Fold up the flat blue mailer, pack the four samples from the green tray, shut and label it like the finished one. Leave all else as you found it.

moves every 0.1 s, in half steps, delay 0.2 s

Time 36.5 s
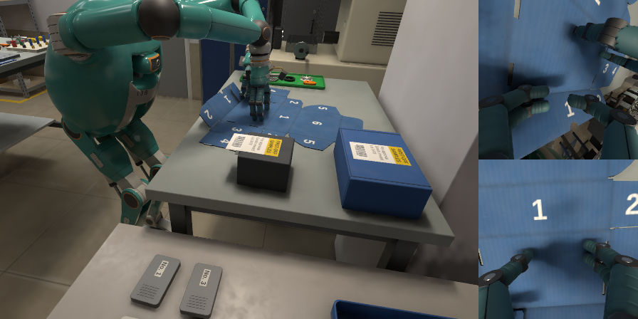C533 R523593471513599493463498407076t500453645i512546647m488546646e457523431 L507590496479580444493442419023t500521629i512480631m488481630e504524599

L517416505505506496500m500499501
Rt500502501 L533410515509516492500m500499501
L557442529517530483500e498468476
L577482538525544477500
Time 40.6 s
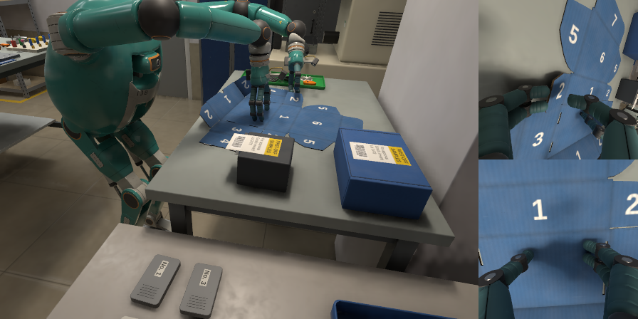C533 R523593471513599492463498407076t500453646i512546647m488546647e457523431 L554588506493578438491437423024t500521629i512480630m488480630e507536595

L495494484493518508500
L499500493m500500501
Lm500499501
L503502497m500498501
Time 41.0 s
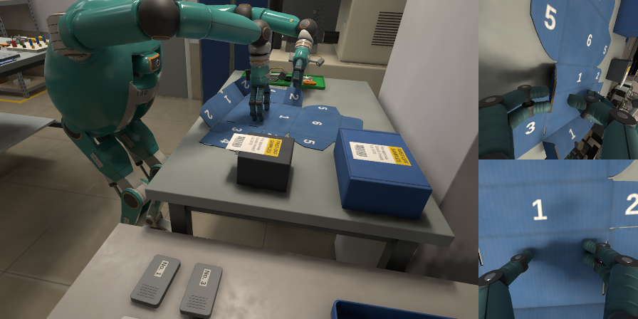C533 R523593471513599493463498407076t500453646i512546647m488546646e457523431 L552585502478573436484432428022t500521629i512480630m488483630e508538588

hold
L503502497m500498500
L505504496
Lm500499500
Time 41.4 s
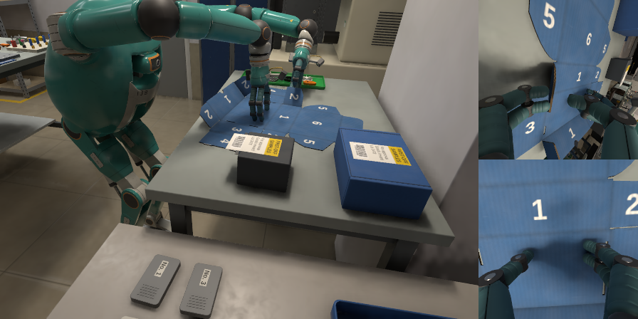C533 R523593471513599493463498407076t500453646i512546647m488546646e457523431 L552585502478573435484432428023t500521629i512480630m488481631e508538588

hold
hold
L500502487501512494500
L496502475503524487500
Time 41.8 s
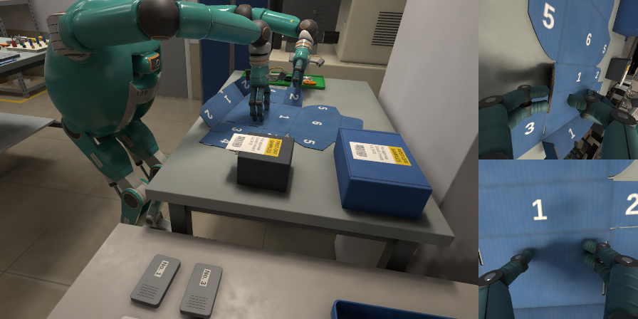C533 R523593471513599493463498407076t500453646i512546647m488546646e457523431 L552585502478573435484432428024t500521629i512480630m488479631e508538588

L489502460519518485500
L486502454536506484500e499454439
L485508453545500482500e497450426
L487518459549500481500e492458411
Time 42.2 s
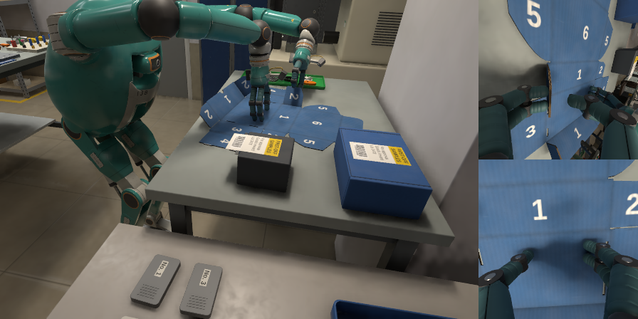C533 R523593471513599493463498407076t500453645i512546647m488546646e457522431 L550585496478581445470441425025t500521629i512479630m488479631e509534577

L488524463547500482500
L492524465543498483500
L493528469537498485500
L493528472531500488500
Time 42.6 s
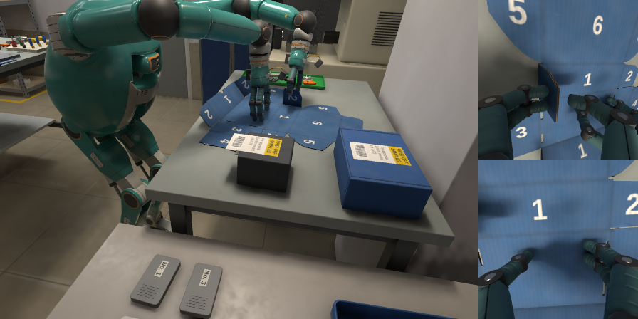C533 R523593471513599493463498407076t500453645i512546647m488546646e457523431 L546589489490597477464475410025t500521629i512479630m488479631e506527558

L494528477524500491500
L495528481515500493500
Rt500503501m500495502 L497526484507500497500m500501500
L498522488
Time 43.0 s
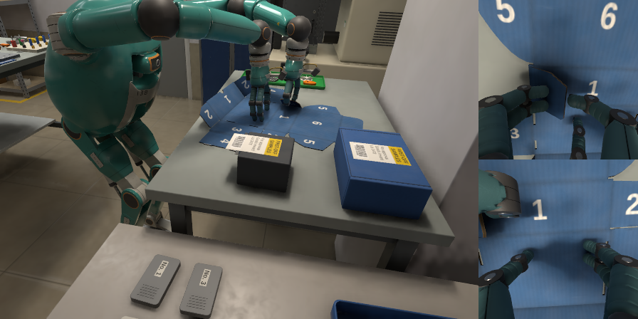C533 R523593471513599493463498407076t500453645i512546647m488546646e457523431 L545594484499600498463498407025t500521629i512479630m488479631e502529544

L501516494
L504504499
L503468510
L499430521
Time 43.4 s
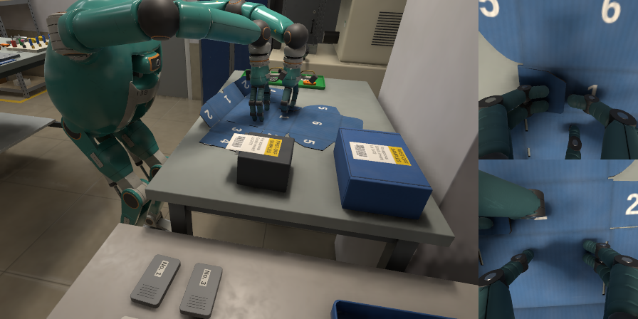C533 R523593471513599493463498407076t500453646i512546647m488546647e457523431 L544597482500600500463500407024t500521629i512480630m488480630e501530542

Rt500503500 L487414526
L477422526
L483454517
L495488504
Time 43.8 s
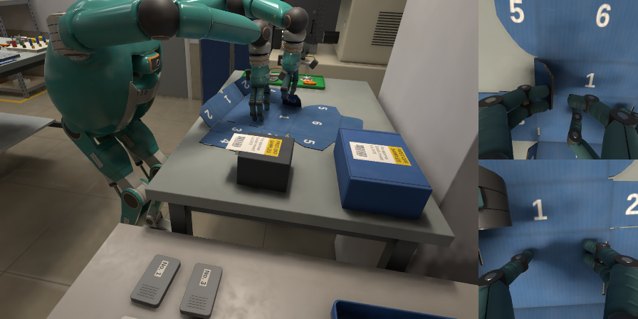C533 R523593471513599493463498407076t500453646i512546647m488546647e457523431 L542582487500600500463500407024t500521629i512480630m488480631e502519552

hold
hold
hold
hold
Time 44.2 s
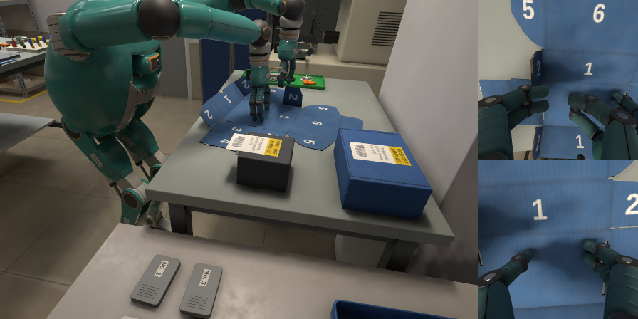C533 R523593471513599492463498407076t500453645i512546647m488546647e457522431 L540578488500600500463500407024t500521629i512480630m488480631e502517553

hold
R496522495t500506497i500496496m500493498 Lt500505500i500496500m500495500
R497504493t500510492i500488486m500487487 L503502500t500513502i500487502m500487502
R498480481504494502500t500514487i500487485m500487486 L496496501500500497500t500515508i500480513m500480513
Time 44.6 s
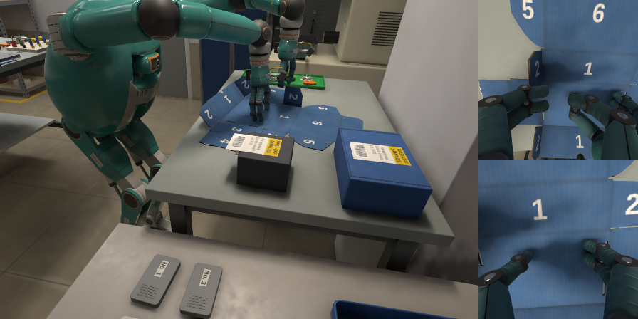C533 R523593471513599492463498407076t500453645i512546646m488546647e457522431 L540578488500600500463500407024t500521629i512479630m488480631e502517553

R500456469507488502500t500512487i500489489m500490488 L487486503498500491500t500519515i500483514m500483514
R499460452510482502500t500508492i500489496m500491495 L478480505497500487500t500515513i500490510
R501478438512478506500i500490499m500491498 L471478508497500484500i500493505m500493505
R502490426513476507500t500503499i500494500m500494499 L461478506496500480500e490452542
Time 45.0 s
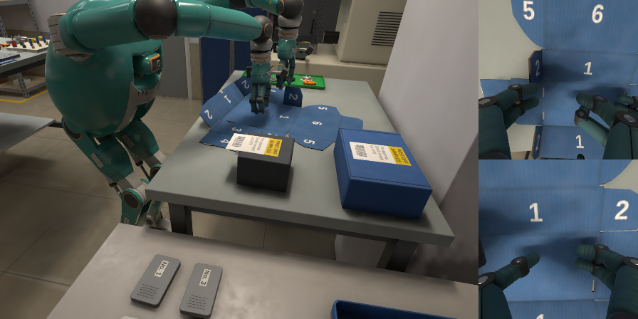C533 R523587466511599497469500405045t500468632i512530631m488530632e453521425 L538576489504600499463501407065t500541641i512459643m488459643e502513557

R502494423516474507500t500504500i500496500m500495499 L451482503494500477500
R502496426515476506500t500506500 L449502497495500481500
R501500428513476507500t500505499i500498499m500498499 L454528491498500488500
R497508430512480506500t500509497i500495498m500495498 L467546488
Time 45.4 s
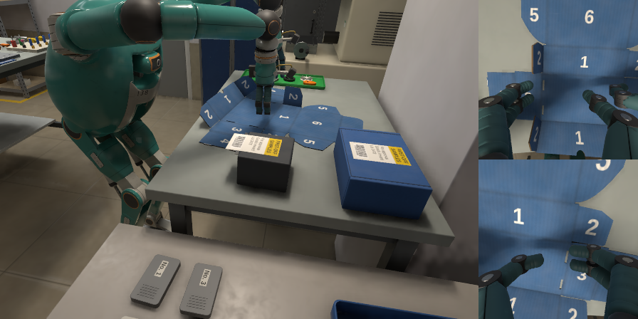C533 R523584450506599509487510401032t500473629i512522631m488522631e449524418 L529572490520598496464504407076t500547646i512454646m488454647e500504565

R493520434508484504500t500499500i500499500m500499500 L477554488500500500500
R490532449t500502499i500496499m500496499 L485556491
R491540466501498502500t500499502i500502501m500501501 L492554496
R493542482 L497550500
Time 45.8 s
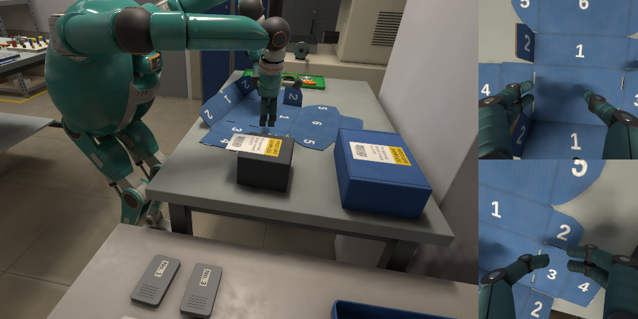C533 R522587435501598517500517402024t500478628i512519630m488519630e447529414 L523582487524597496464505407076t500547645i512454646m488454647e501507562

R497540493 L498544501
R499530498 L500538500e502510493
R500522500 L500530500e502510493
R500512500 L500522500e502508496
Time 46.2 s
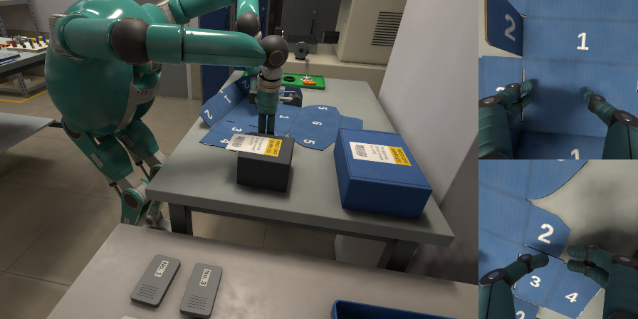C533 R521595432500598518500518402024t500478630i512520631m488520630e446533413 L522592487523597496464504407076t500547645i512454646m488454647e502512561

R500506500 L501522502e502508496
L501522502e502508496
Le503512495
Lt500502501
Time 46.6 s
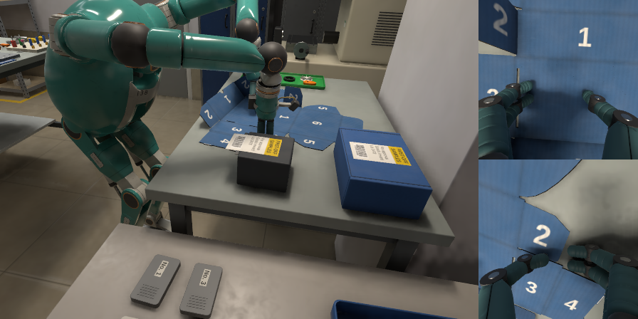C533 R520597432500598518500518402025t500478630i512520630m488520630e447534413 L522594487524597494464504407075t500546645i512454646m488453646e503512560

Lm500502501
R503502500m500501500 L500524503t500503501
R507502505 L500530503
R512500508 L500536503t500504501
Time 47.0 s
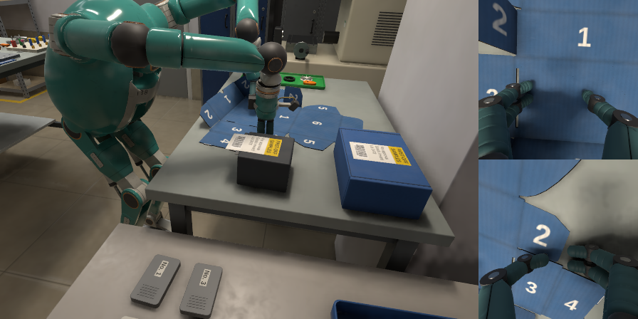C533 R520597432500598517500517402025t500478630i512520630m488520630e447534413 L522594487524597494464503407075t500546645i512454646m488453646e503512561

R512500511500498497500
R509500511501498494500 Lm500503501
R506500508500500484500 Lt500505501
R507500505501500473500i500497499 Lm500504501
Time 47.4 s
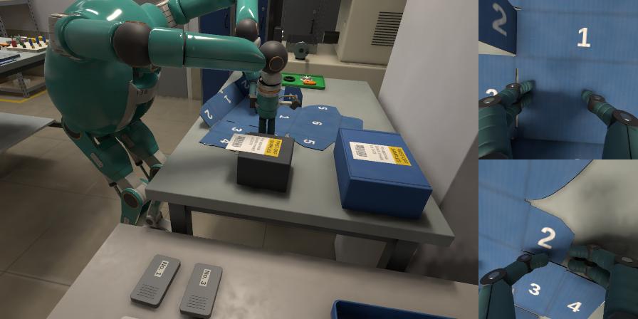C533 R521597434502598517501517401027t500478630i512523631m488521630e447534413 L522594487524597494464503407075t500545645i512454646m488452646e503512561

R507498505504504466500i500495498e448486452 Lt500506501
R507494505504514466500i500494498
R511494507503532475500i500492498 Lt500507501m500505502
R516498507504550486500
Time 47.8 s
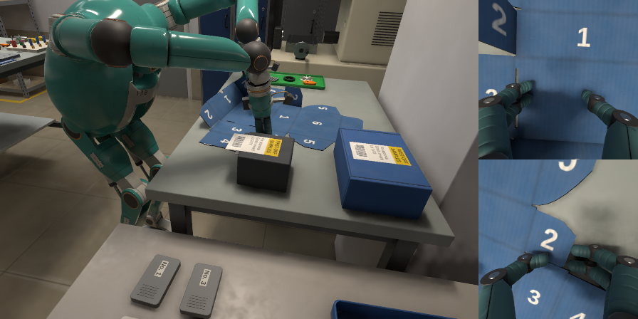C533 R522596434525595517499518402027t500478630i512525632m488521630e437531404 L522594487524597494464503407075t500545645i512454646m488452646e503512561

R517498505506558495500i500491497
R516496500509556495500 Lt500508500m500505502
R512494498515548490500i500493497 L501538502
R509492495524538488500i500494497m500497500
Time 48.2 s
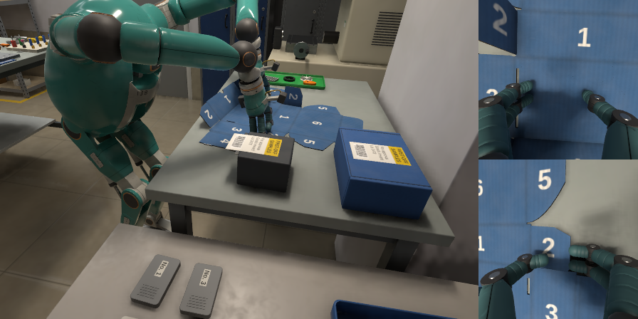C533 R525595434536593508462523410026t500478630i512521631m488523631e435529403 L522594487524597494464503407075t500546646i512454646m488453646e503512561

R507490497538522490500
R506486498551506493500i500502501m500495500 Lt500508500m500505501
R507480499553496498500i500504502m500494499
R510476502549490504500i500504502m500493498
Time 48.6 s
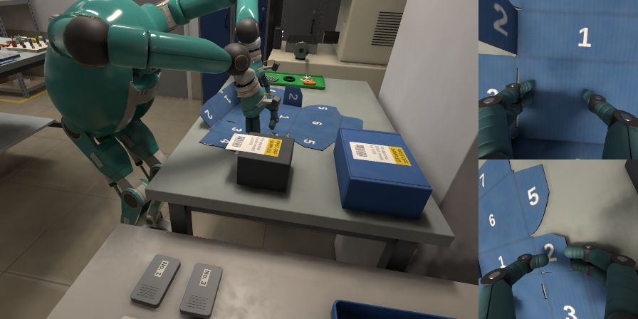C533 R525592433544586525449547428025t500478630i512516629m488525632e429532398 L522594487524597494464504407075t500546645i512454646m488453647e503512561

R512472511538484505500m500493498
R512472518527480504500m500493498 Lt500509501m500506502
R513478523519474505500i500501500
R512486521515472503500
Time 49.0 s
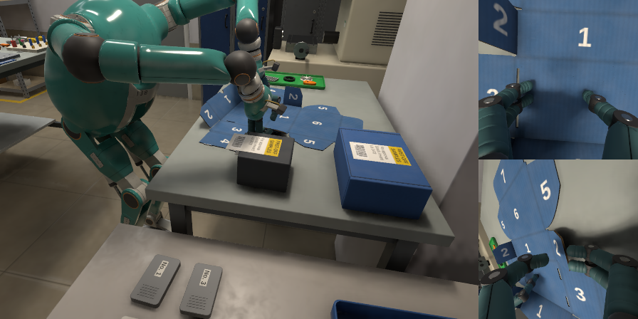C533 R526585436537577552455564438024t500479630i512520631m488519630e430538398 L522594487524597494464504407075t500547645i512454646m488454646e503512561

R509492514508482501500 Lt500506500i500501500m500504501
Rm500499501 Lt500499500i500504500m500504500
Rm500500501 Lt500494500i500506500m500506500
Rm500501501
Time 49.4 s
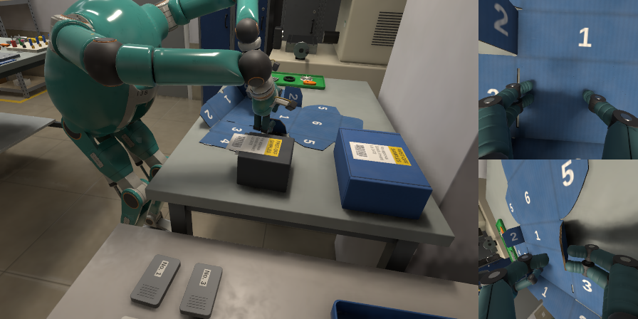C533 R527583439528573562462568437023t500479630i512520631m488517630e436541402 L522594487524597494464503407075t500546645i512455646m488453646e503512561

L501536504i500501500m500506501
Rm500502500 Lt500499501i500499500m500506501
R504504499 Lt500500501i500498500m500505501
R507506499m500502500 Lt500501501i500497500
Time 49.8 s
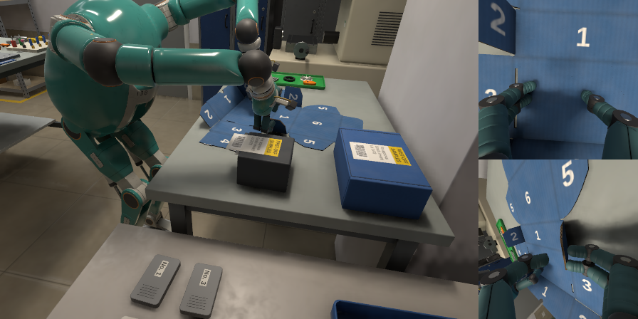C533 R527583439529573562462568437024t500479630i512520631m488519630e436540402 L522594486524597494464503407072t500544645i512458646m488451646e503513560

Lm500504501
Lt500502501
hold
Li500499500m500503501
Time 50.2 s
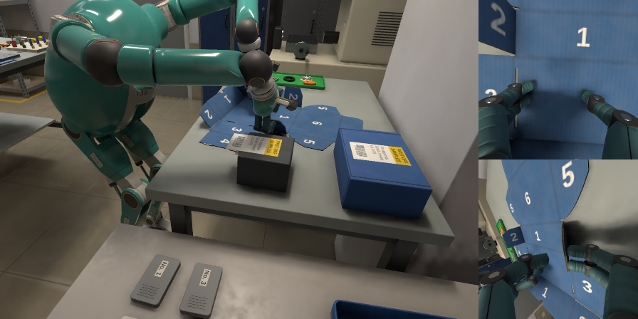C533 R527583439529573562462568437025t500479630i512520631m488521631e436541402 L522594487524597494464503407073t500544645i512456646m488452645e503513561

R505502503499494498500
R509502514495482494500
R514502527486478496500 Li500499500
R520502538472488507500
R522504544460498514500
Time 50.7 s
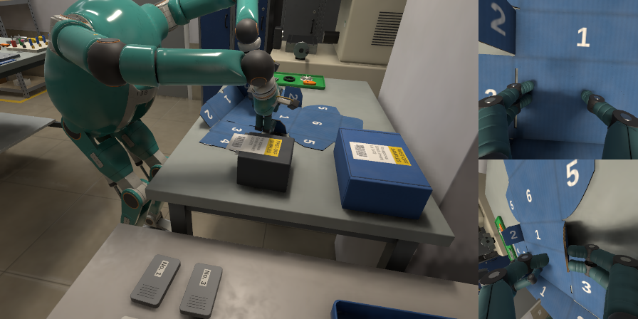C533 R528583441525574562470567432025t500479630i512521631m488521631e440540405 L522594486524597494464503407073t500544645i512455646m488451645e503513561

R521512542453500518500e553448563
R517520537451500519500
R518522532454500519500
R515526529460500517500
